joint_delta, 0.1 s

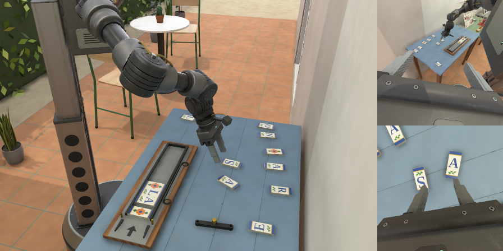R joints 47 73 -77 107 -52 -40 -32, 428 -526 83, 32 -22 -92, -58 -81 0, 56. L joints 18 64 27 140 -64 41 -98, 340 257 495, 16 -93 -33, -98 -11 -17, 110. Torso joints 905. Camera 102 -1443 798, 19 83 -53, 97 -23 0

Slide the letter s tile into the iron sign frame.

R531422514428442506521500 L499500501501500501501500
